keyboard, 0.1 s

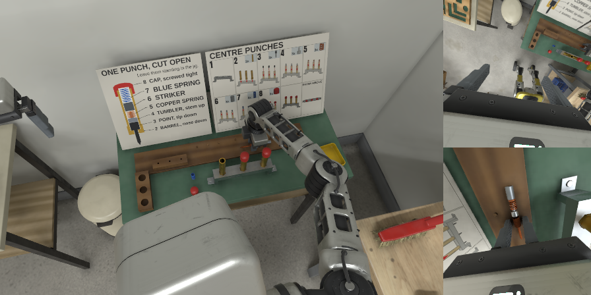R 107 1001 535, -3 100 -1, 23 0 -97, 24. L -367 484 269, 0 100 0, 95 0 31, 110. Base. Camera 1024, 0 89 46, 100 0 0

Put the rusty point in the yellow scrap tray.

R> x15
